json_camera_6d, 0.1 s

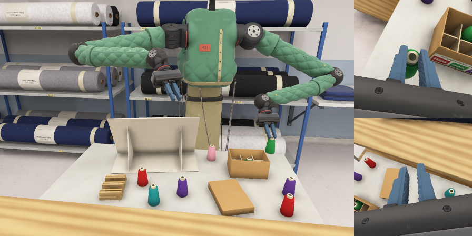R -4 -75 883, 37 80 -48, -89 16 -42, 14. L 478 91 1211, 5 87 -50, -100 2 -6, 18. Base. Camera 653, 0 -93 -36
{"right": {"position": [-0.004, -0.075, 0.883], "rotation": [0.257, -0.580, -0.773, -0.895, 0.160, -0.417], "gripper": 0.014}, "left": {"position": [0.478, 0.091, 1.211], "rotation": [0.043, -0.501, -0.864, -0.998, 0.022, -0.062], "gripper": 0.018}, "base": [0.000, 0.000, 0.000]}

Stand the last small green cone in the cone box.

{"right": {"position": [-0.004, -0.076, 0.883], "rotation": [0.256, -0.580, -0.773, -0.895, 0.161, -0.417], "gripper": 0.014}, "left": {"position": [0.465, 0.051, 1.188], "rotation": [0.020, -0.510, -0.860, -1.000, 0.001, -0.024], "gripper": 0.000}, "base": [0.000, 0.000, 0.000]}
